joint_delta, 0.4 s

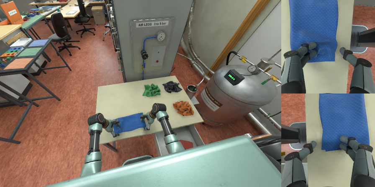R joints -2 -6 91 20 -90 0, 398 -98 806, -3 44 -90, 100 0 -3, 61, tips 0 -40 145, 12 39 146, -12 39 146. L joints -2 -7 91 16 -91 0, 400 109 805, -3 -38 -92, -100 0 3, 61, tips 0 40 146, 12 -39 147, -12 -39 147. Torso joints 825. Base. Head -12 52. Camera 126 -16 1579, 60 -13 -79, -21 -98 0

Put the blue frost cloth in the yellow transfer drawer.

R498499502499500500501t500500500i500500500m500501500 L498500503500499500501i500500500m500500500 B500500500 E501500
